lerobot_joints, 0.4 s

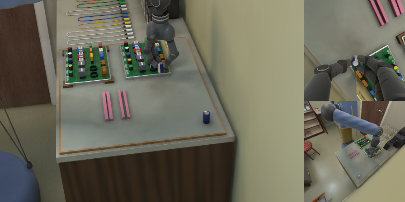R joints 109 18 -118 81 -71 20 -1, 891 -78 97, 0 0 -100, -89 45 0, 13, tips 0 -19 177, 15 17 179, -15 17 178. Torso joints 608. Base. Camera 878 -1715 1112, -1 81 -59, 100 0 -3
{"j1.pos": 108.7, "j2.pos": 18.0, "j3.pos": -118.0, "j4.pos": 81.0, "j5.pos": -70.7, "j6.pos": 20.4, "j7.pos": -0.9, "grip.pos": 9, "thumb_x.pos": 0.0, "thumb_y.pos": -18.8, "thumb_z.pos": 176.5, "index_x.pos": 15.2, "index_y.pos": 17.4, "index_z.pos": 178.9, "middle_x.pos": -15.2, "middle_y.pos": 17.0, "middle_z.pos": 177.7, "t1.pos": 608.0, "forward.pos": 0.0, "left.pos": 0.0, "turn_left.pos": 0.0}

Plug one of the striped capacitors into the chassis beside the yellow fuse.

{"j1.pos": 111.8, "j2.pos": 21.2, "j3.pos": -115.6, "j4.pos": 97.5, "j5.pos": -70.3, "j6.pos": 18.4, "j7.pos": 27.0, "grip.pos": 0, "thumb_x.pos": 0.0, "thumb_y.pos": -8.8, "thumb_z.pos": 172.5, "index_x.pos": 15.2, "index_y.pos": 6.4, "index_z.pos": 174.9, "middle_x.pos": -15.2, "middle_y.pos": 10.0, "middle_z.pos": 174.6, "t1.pos": 606.2, "forward.pos": 0.0, "left.pos": 0.1, "turn_left.pos": 0.0}
